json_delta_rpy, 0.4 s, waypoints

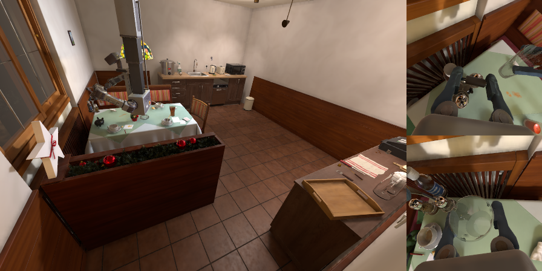R 539 -132 308, 57 46 -68, 63 -78 0, 58. L 523 15 336, 66 -37 -66, -48 -88 1, 39. Base. Camera -593 1733 1028, -8 -84 -54, -100 4 9

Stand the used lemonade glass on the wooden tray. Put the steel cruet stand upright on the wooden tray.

{"right": {"position": {"x": -29.1, "y": 77.2, "z": 19.6}, "rotation": {"roll": -0.1, "pitch": 0.2, "yaw": 2.5}, "grip": 0.67}, "left": {"position": {"x": 69.6, "y": 79.8, "z": 26.9}, "rotation": {"roll": -0.1, "pitch": -0.2, "yaw": 12.3}, "grip": 0.00}}
